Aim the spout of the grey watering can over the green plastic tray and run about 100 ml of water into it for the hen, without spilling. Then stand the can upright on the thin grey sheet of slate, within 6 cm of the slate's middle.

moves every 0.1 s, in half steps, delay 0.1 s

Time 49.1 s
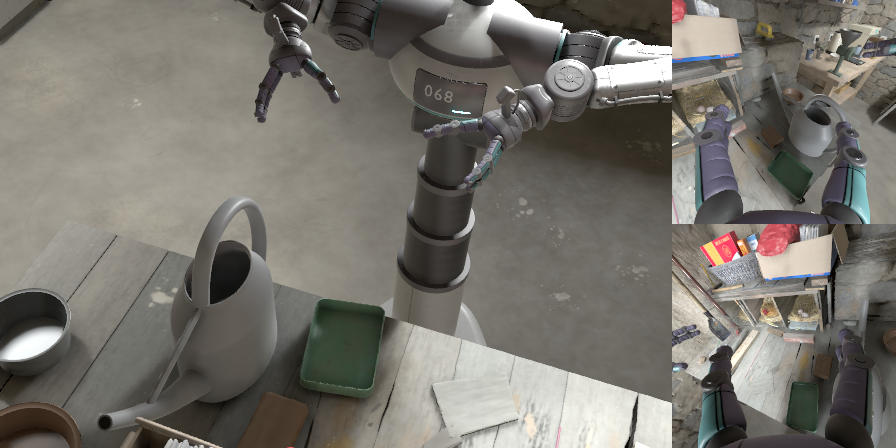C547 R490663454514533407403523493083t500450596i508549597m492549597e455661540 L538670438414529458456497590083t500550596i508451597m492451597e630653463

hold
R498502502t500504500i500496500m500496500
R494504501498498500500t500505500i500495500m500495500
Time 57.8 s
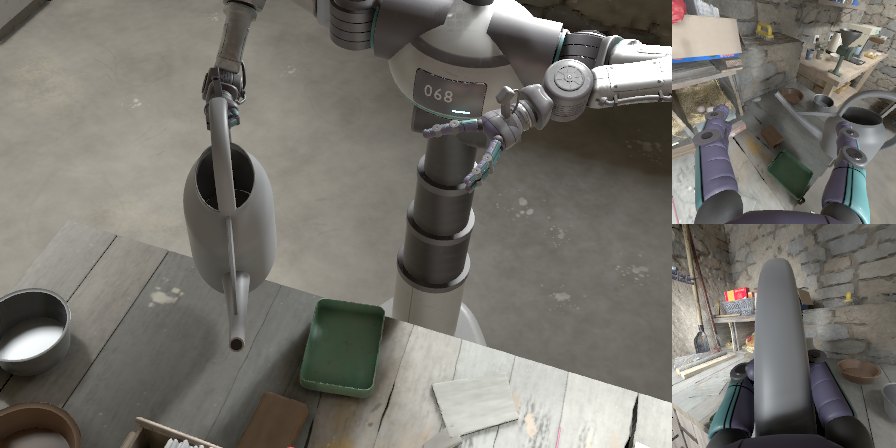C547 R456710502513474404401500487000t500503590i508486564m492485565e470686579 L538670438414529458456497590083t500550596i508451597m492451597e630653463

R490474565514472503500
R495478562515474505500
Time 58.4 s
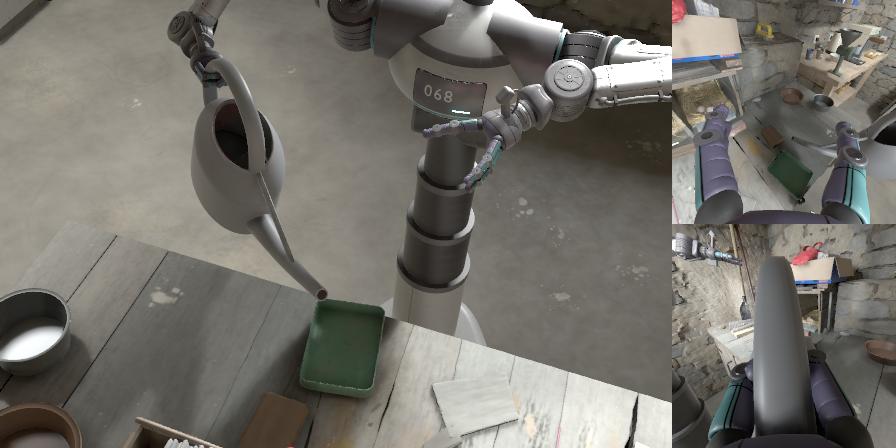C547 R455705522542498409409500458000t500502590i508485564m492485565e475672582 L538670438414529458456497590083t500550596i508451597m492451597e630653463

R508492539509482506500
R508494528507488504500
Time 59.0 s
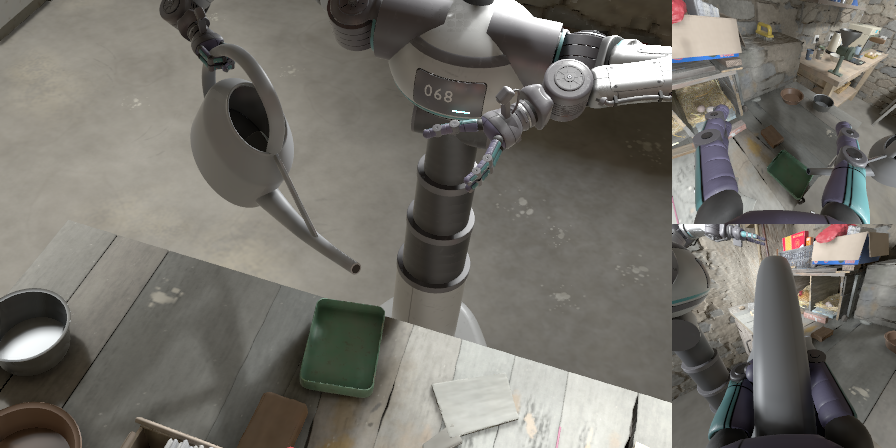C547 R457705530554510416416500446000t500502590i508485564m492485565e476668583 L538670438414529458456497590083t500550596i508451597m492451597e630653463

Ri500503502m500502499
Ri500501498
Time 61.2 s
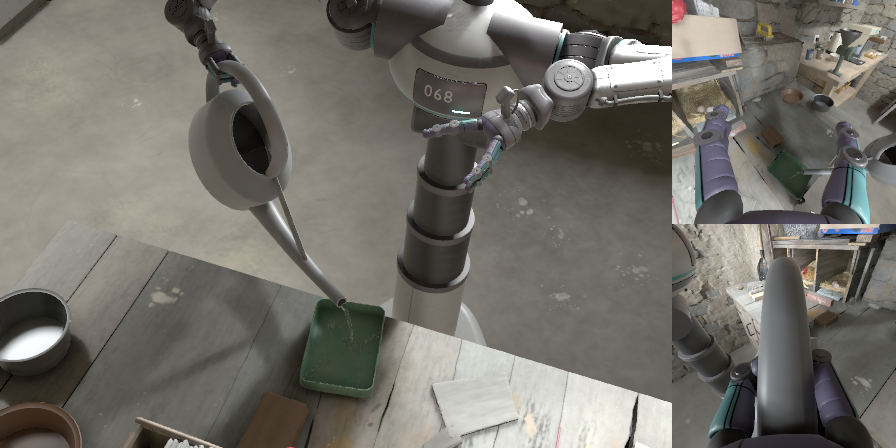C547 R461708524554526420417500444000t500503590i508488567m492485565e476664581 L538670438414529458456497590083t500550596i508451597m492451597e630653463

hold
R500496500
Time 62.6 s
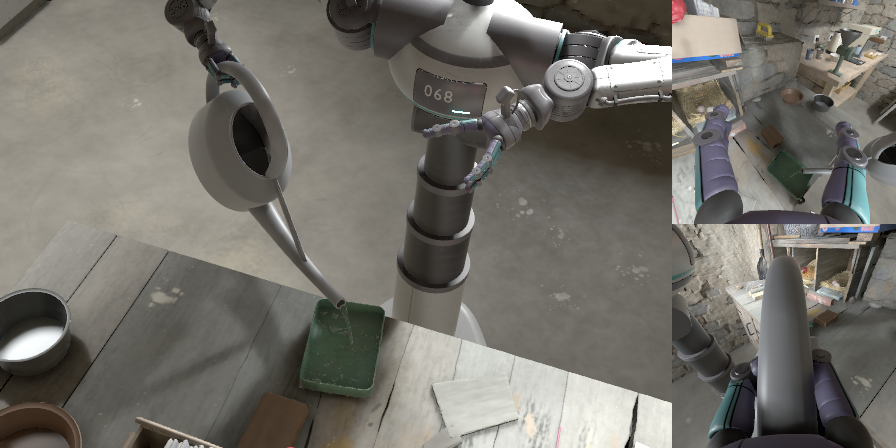C547 R461708524554527420417500444000t500503590i508488567m492485565e476664581 L538670438414529458456497590083t500550596i508451597m492451597e630653463

hold
hold
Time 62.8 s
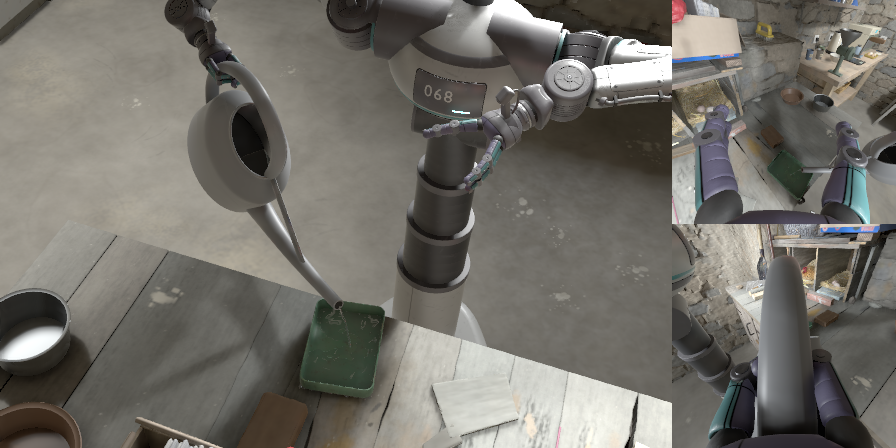C547 R461708524554527420417500444000t500503590i508488567m492485565e476663581 L538670438414529458456497590083t500550596i508451597m492451597e630653463

hold
hold
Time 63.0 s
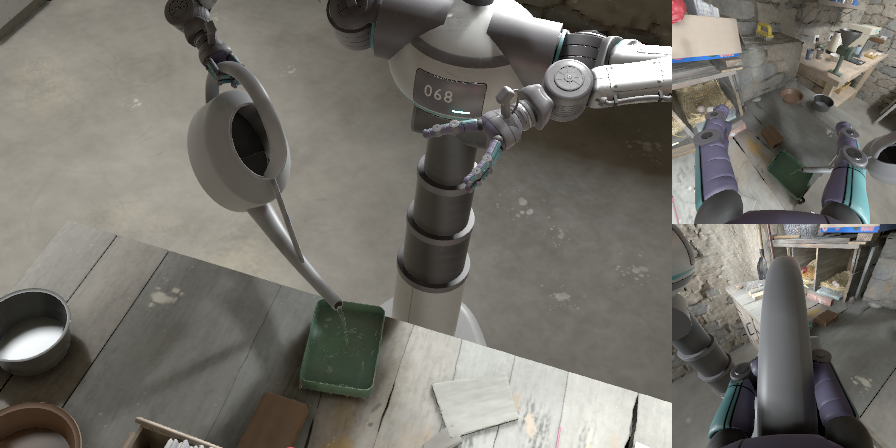C547 R461708524554527420417500444000t500503590i508488567m492485565e476664581 L538670438414529458456497590083t500550596i508451597m492451597e630653463

hold
hold
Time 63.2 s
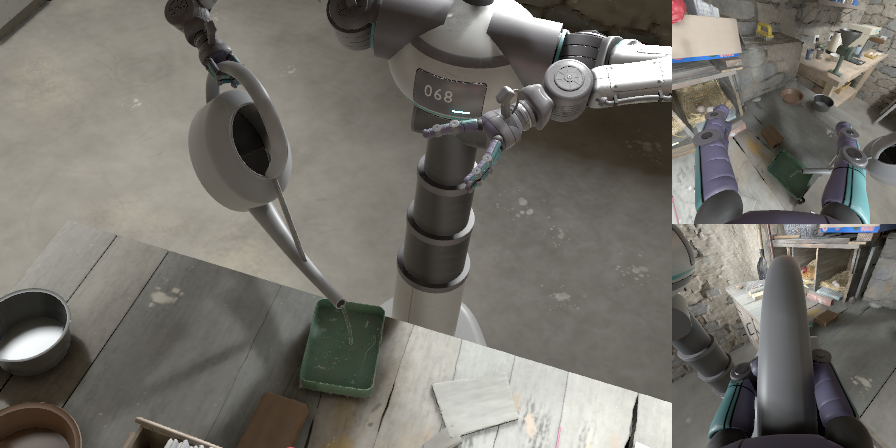C547 R461708524554527420417500444000t500503590i508488567m492485565e476663581 L538670438414529458456497590083t500550596i508451597m492451597e630653463

hold
hold
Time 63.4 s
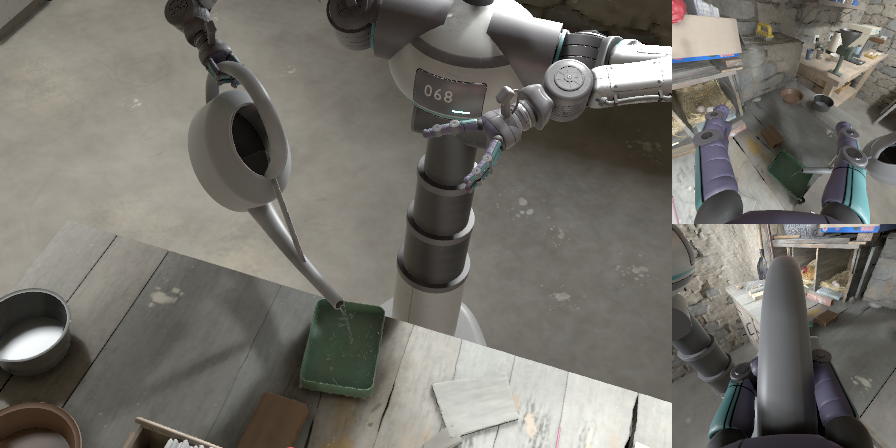C547 R461708524554527420417500444000t500503590i508488567m492485565e476663581 L538670438414529458456497590083t500550596i508451597m492451597e630653463

hold
hold
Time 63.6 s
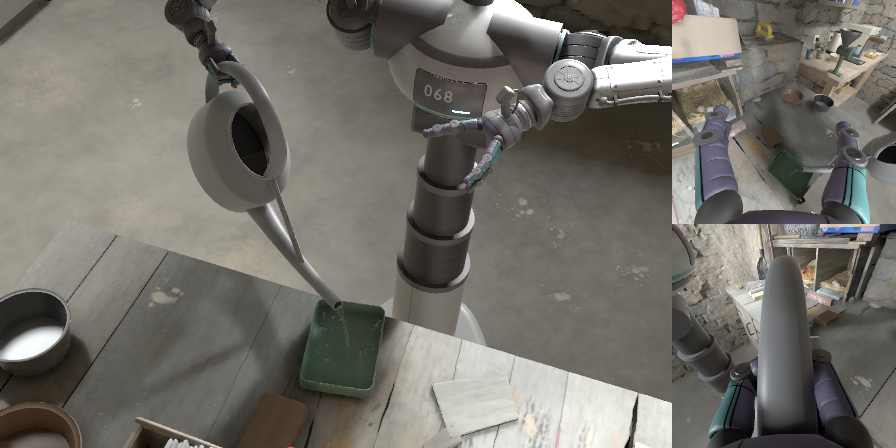C547 R461708524554527420417500444000t500503590i508488567m492485565e476663581 L538670438414529458456497590083t500550596i508451597m492451597e630653463

hold
hold
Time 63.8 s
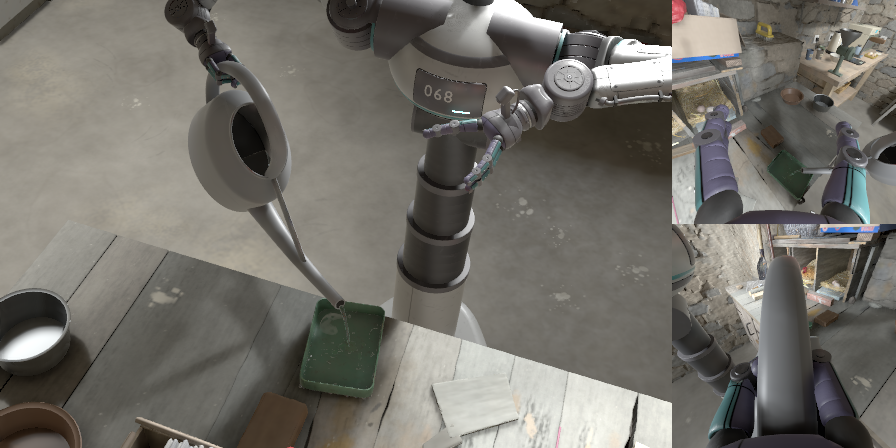C547 R461708524554527420417500444000t500503590i508488567m492485565e476663581 L538670438414529458456497590083t500550596i508451597m492451597e630653463

hold
hold
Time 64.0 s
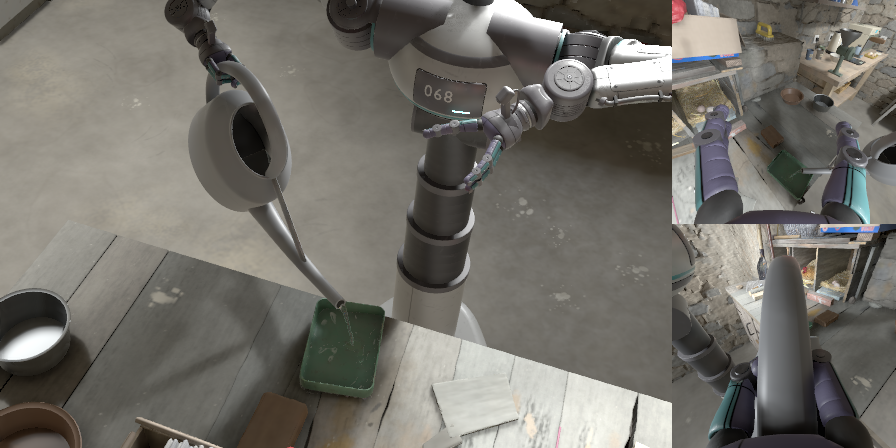C547 R461708524554527420417500444000t500503590i508488567m492485565e476663581 L538670438414529458456497590083t500550596i508451597m492451597e630653463

hold
hold
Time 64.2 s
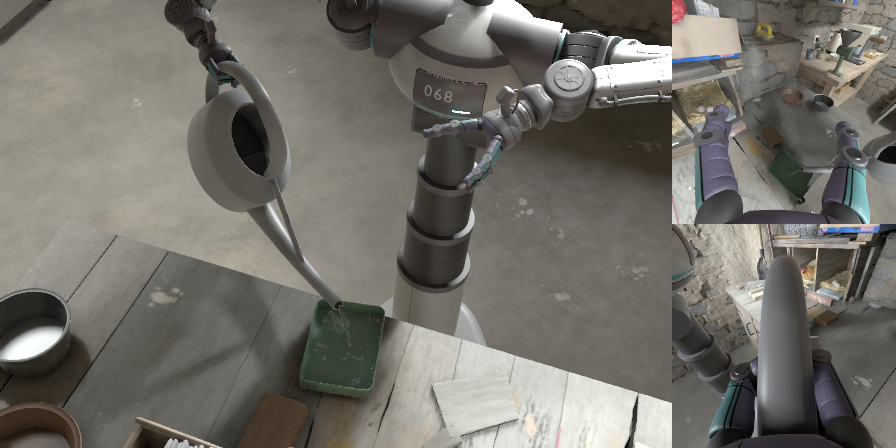C547 R461708524554527420417500444000t500503590i508488567m492485565e476663581 L538670438414529458456497590083t500550596i508451597m492451597e630653463

hold
hold
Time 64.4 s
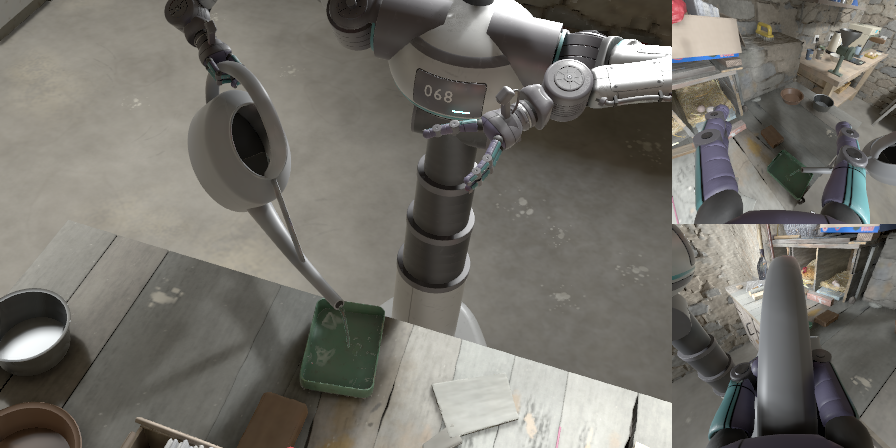C547 R461708524554527420417500444000t500503590i508488567m492485565e476663581 L538670438414529458456497590083t500550596i508451597m492451597e630653463

hold
hold
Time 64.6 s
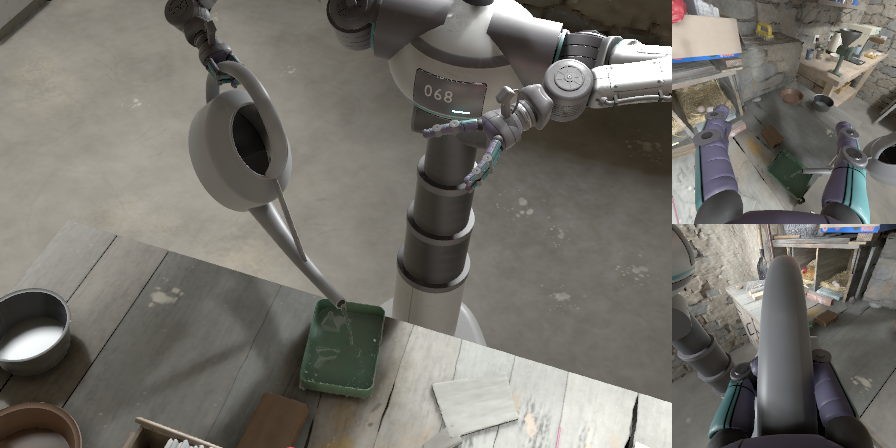C547 R461708524554527420417500444000t500503590i508488567m492485565e476663581 L538670438414529458456497590083t500550596i508451597m492451597e630653463

hold
hold
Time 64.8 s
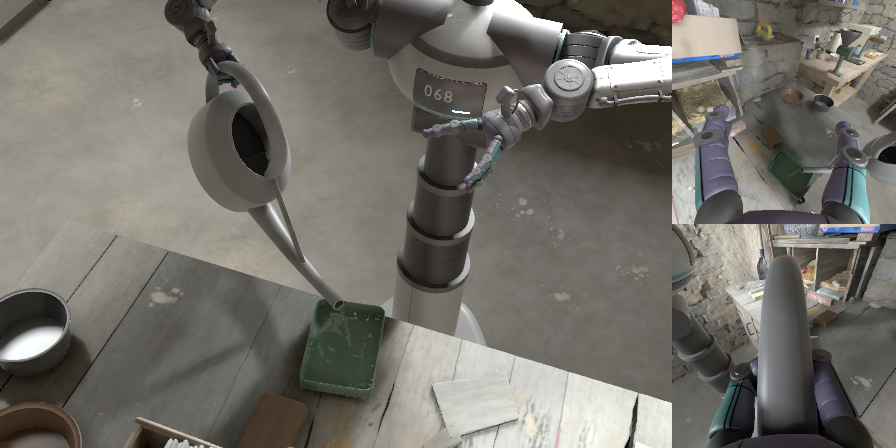C547 R461708524554527420417500444000t500503590i508488567m492485565e476663581 L538670438414529458456497590083t500550596i508451597m492451597e630653463

hold
hold
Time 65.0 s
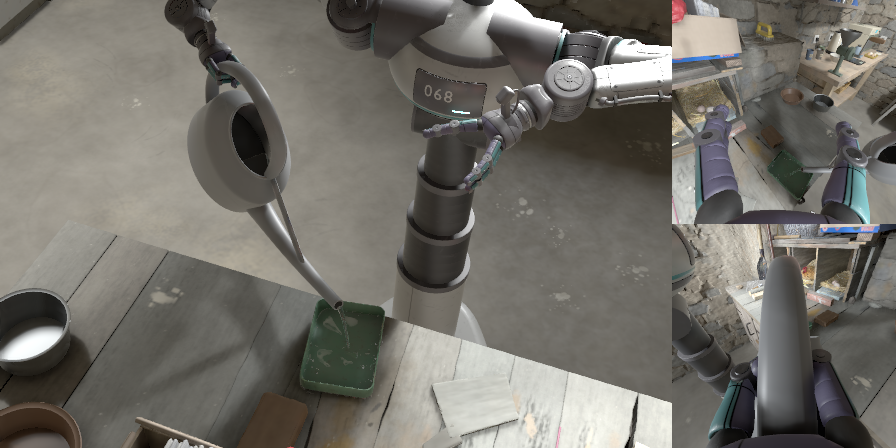C547 R461708524554527420417500444000t500503590i508488567m492485565e476663581 L538670438414529458456497590083t500550596i508451597m492451597e630653463

R500496502498500500500
R499494506496500499500
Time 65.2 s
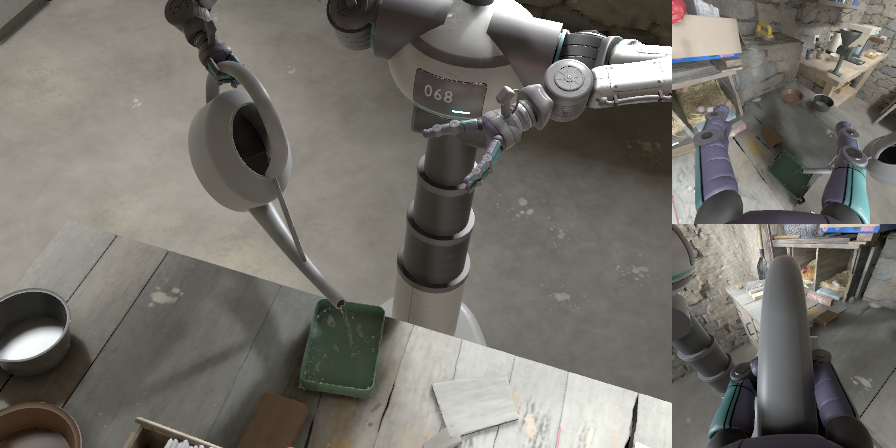C547 R461708524554527420417500444000t500503590i508488567m492485565e476663581 L538670438414529458456497590083t500550596i508451597m492451597e630653463

R496492509493500496500
R495490511489500494500
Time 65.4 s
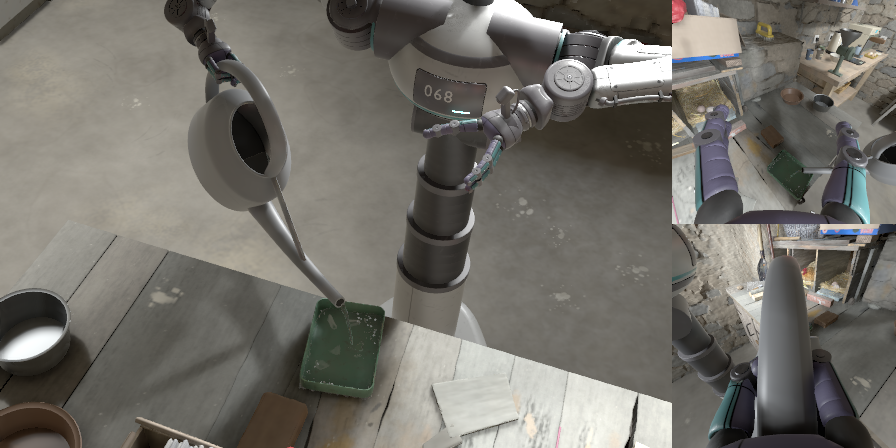C547 R461707524554525420417500444000t500503590i508488567m492485565e477664581 L538670438414529458456497590083t500550596i508451597m492451597e630653463

R497488514484500488500
R500486510479500485500
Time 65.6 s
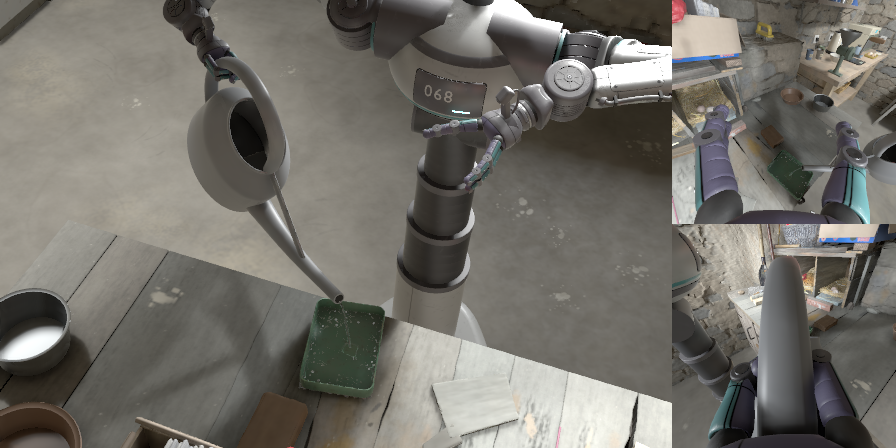C547 R460707526555520419417500444000t500503590i508488567m492485565e476665582 L538670438414529458456497590083t500550596i508451597m492451597e630653463

R510488500475500484500
R523492489471500481500
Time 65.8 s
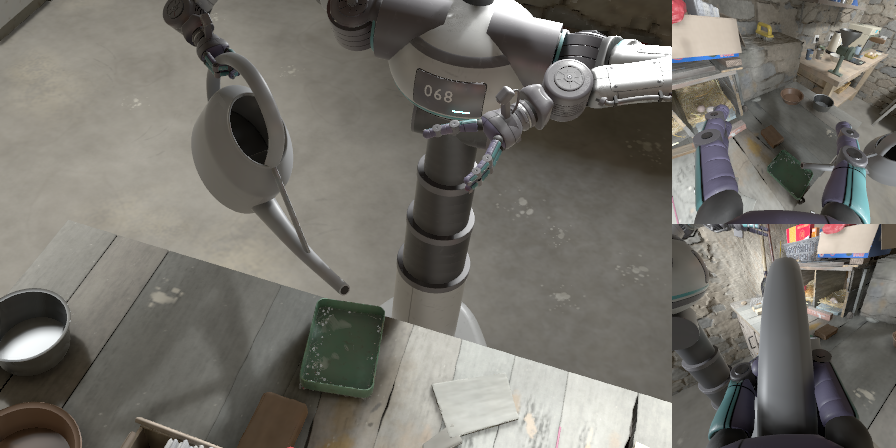C547 R460705527556511418417500444000t500503590i508488567m492485565e476667582 L538670438414529458456497590083t500550596i508451597m492451597e630653463

R539500474470500479500
R550506458468500479500
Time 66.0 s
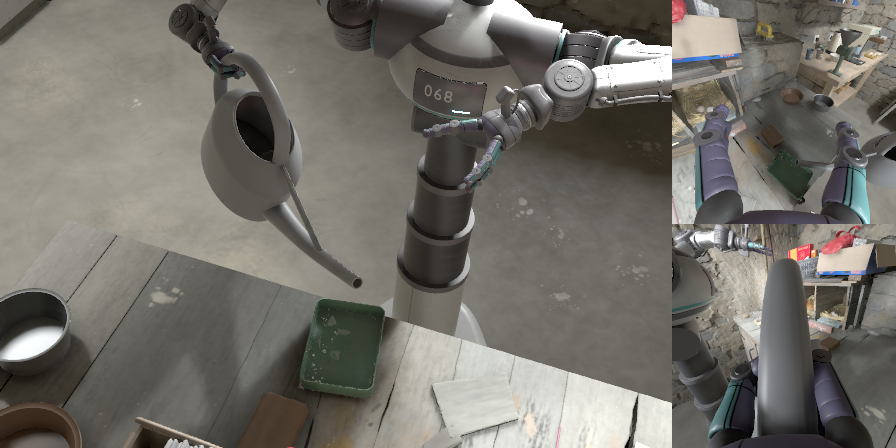C547 R464705525556499417417500444000t500503590i508488567m492485565e476669583 L538670438414529458456497590083t500550596i508451597m492451597e630653463

R561512444468500479500
R570516433470500479500e466540478
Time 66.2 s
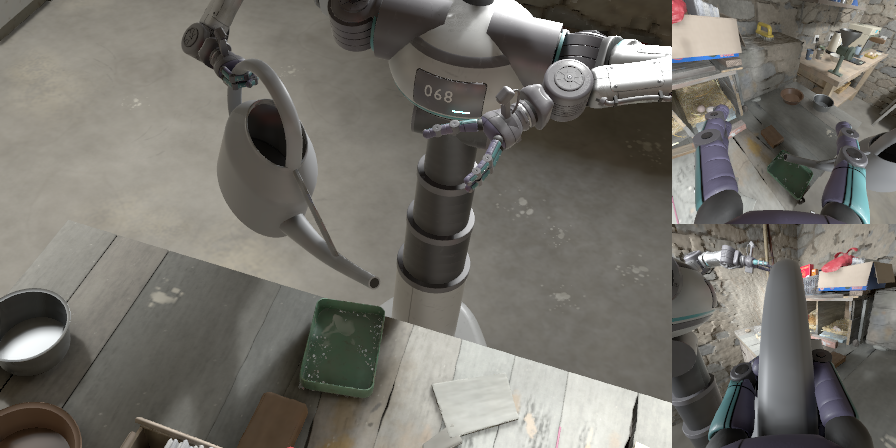C547 R469706519555485418417500444000t500503590i508488567m492485565e475673583 L538670438414529458456497590083t500550596i508451597m492451597e630653463

R575520428473500482500e456548466
R576522426475500484500e452552450
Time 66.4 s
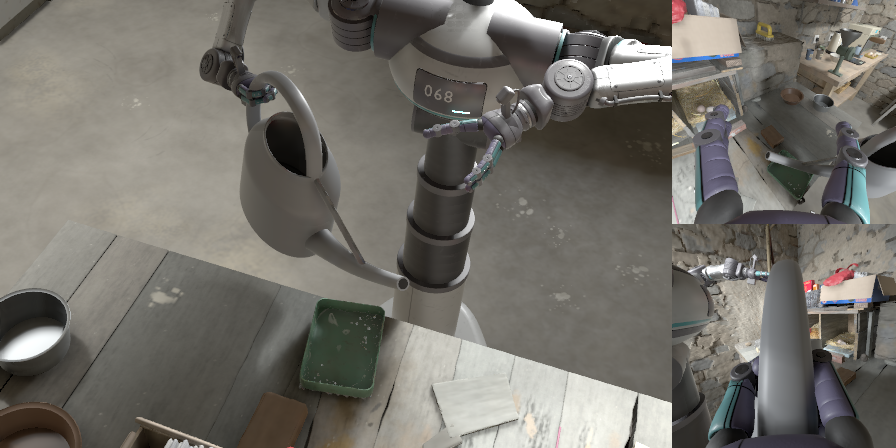C547 R477708512554473420417500444000t500503590i508488567m492485565e472677581 L538670438414529458456497590083t500550596i508451597m492451597e630653463

R576520425477500485500e440552427
R574516422480500487500e427538386
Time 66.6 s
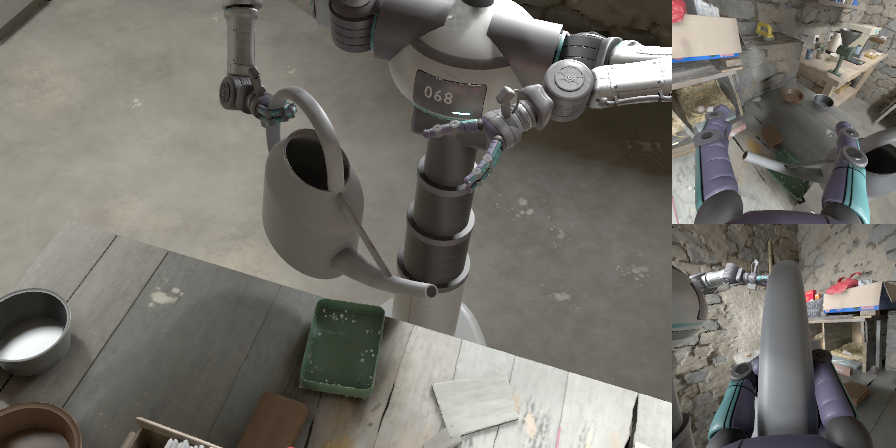C547 R485711504552464423417500444000t500503590i508488568m492485565e466683576 L538670438414529458456497590083t500550596i508451597m492451597e630653463

R570512425485498493500e425516340
R565512428489500495500e446512316
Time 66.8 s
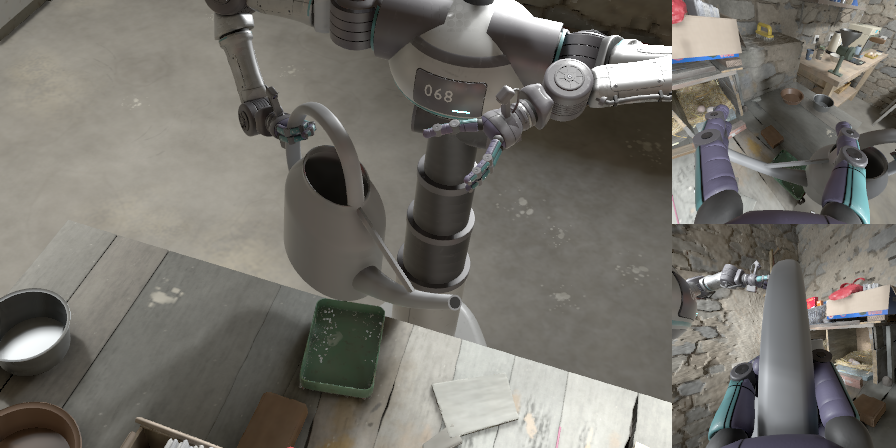C547 R493713495551458425417500444000t500503590i508488568m492485565e458688564 L538670438414529458456498590083t500550596i508451597m492451597e630653463

R566510424491502496500
R571508421491500494500m500501499
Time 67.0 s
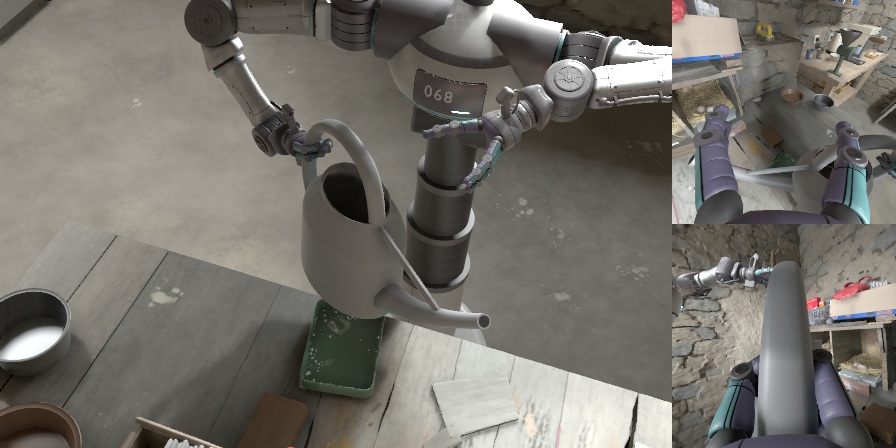C547 R500715487551456426417500444000t500503590i508488568m492485565e452689545 L538670438414529458456497590083t500550596i508451597m492451597e630653463

R572508422491500494500m500502499
R570508423491500494500m500503498
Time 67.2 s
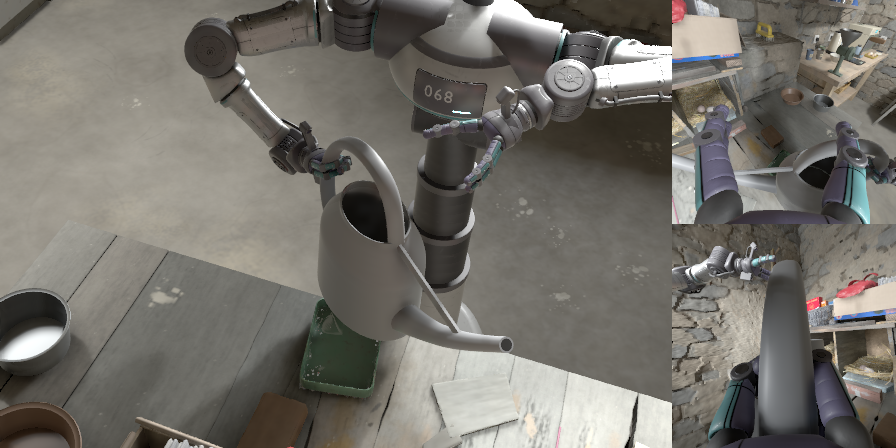C547 R508716478550455426417500444000t500503590i508488568m492486565e452692529 L538670438414529458456497590083t500550596i508451597m492451597e630653463

R565508426
R563510430491500496500m500500497
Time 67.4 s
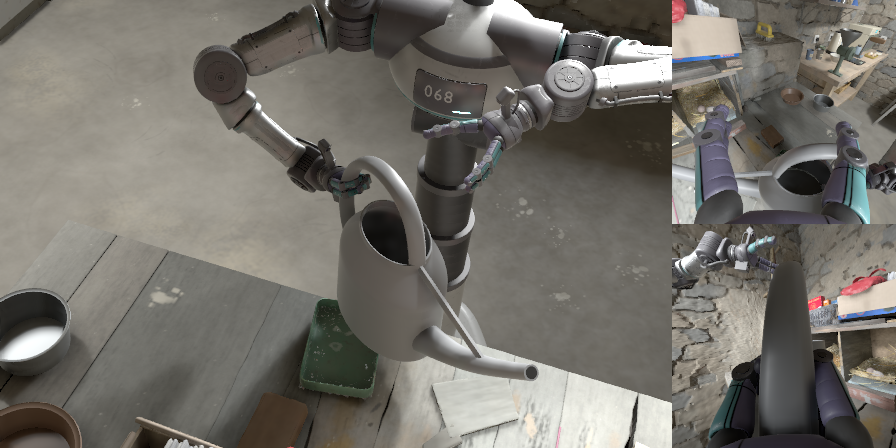C547 R515717470550453427417500444000t500504589i508489568m492488564e456697517 L538670438414529458456497590083t500550596i508451597m492451597e630653463

R558514433m500497498
R553516438m500495498
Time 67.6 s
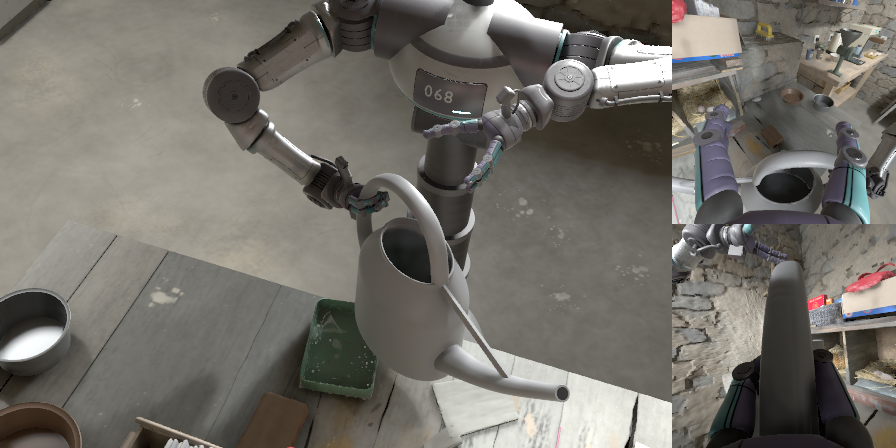C547 R522719462550452428418500443000t500504589i508488568m492488564e461701508 L538670438414529458456497590083t500550596i508451597m492451597e630653463

R547520443
R544524448
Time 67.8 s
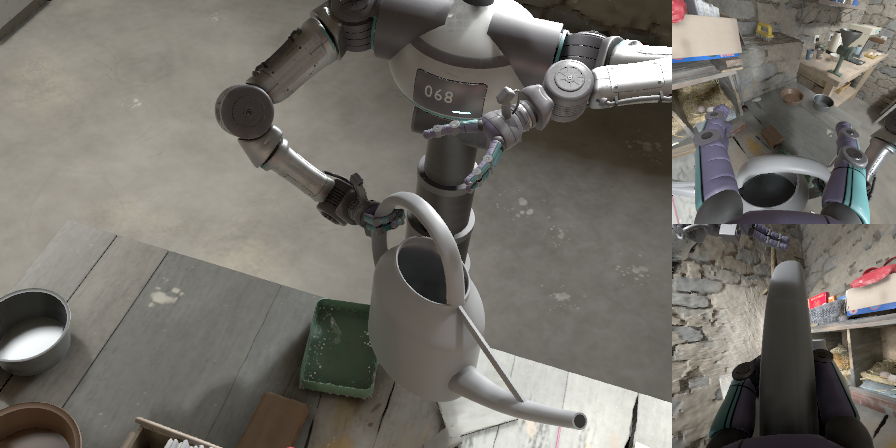C547 R528722456550452428417500444000t500504589i508489568m492486564e466704502 L538670438414529458456497590083t500550596i508451597m492451597e630653463

R539524455493500496500t500502499m500500501
R533526460
